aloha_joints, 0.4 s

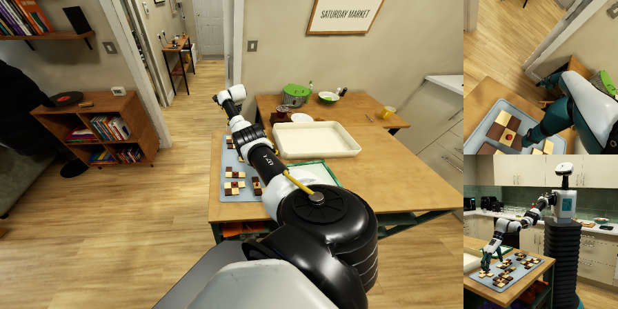R joints 59 31 33 5 -59 17, 604 -604 147, 0 0 -100, 77 -64 0, 96, tips 15 -12 123, 23 106 124, 6 106 125, -10 40 67, -21 39 60. Torso joints 445. Base. Head -44 47. Camera 50 -61 667, 49 -47 -73, -70 -72 0
[1.031, 0.537, 0.568, 0.091, -1.036, 0.290, 1.00, 0.015, -0.012, 0.123, 0.023, 0.106, 0.124, 0.006, 0.106, 0.125, -0.010, 0.040, 0.067, -0.021, 0.039, 0.060, 0.445, 0.000, 0.000, 0.000, -0.770, 0.818]

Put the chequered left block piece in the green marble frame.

[0.928, 0.557, 0.736, 0.141, -1.112, 0.304, 0.70, 0.015, 0.007, 0.125, 0.024, 0.085, 0.126, 0.006, 0.088, 0.125, -0.010, 0.040, 0.067, -0.021, 0.039, 0.059, 0.445, 0.000, 0.000, 0.000, -0.770, 0.818]
